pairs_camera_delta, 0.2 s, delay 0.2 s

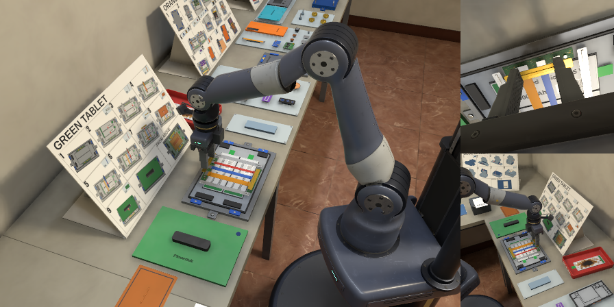R -63 15 1222, 0 73 68, 35 -64 68, 39. Camera 1673, 0 -73 -68

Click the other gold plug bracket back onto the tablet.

position x=+0 y=+15 z=+13 rotation rx=+0.0 ry=+0.0 rz=+0.0 grip=-38
